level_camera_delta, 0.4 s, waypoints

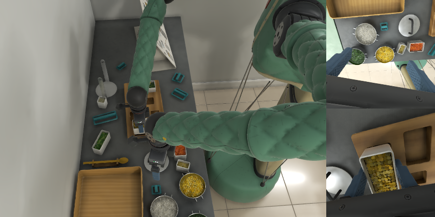R -111 1136 739, 1 100 0, -13 0 99, 54. L -12 890 434, 0 100 0, 24 0 97, 110. Base. Camera 2017, 0 81 59, 100 1 0

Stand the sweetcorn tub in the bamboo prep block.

R500502502501501500494 L500500500500500500500 B500501500
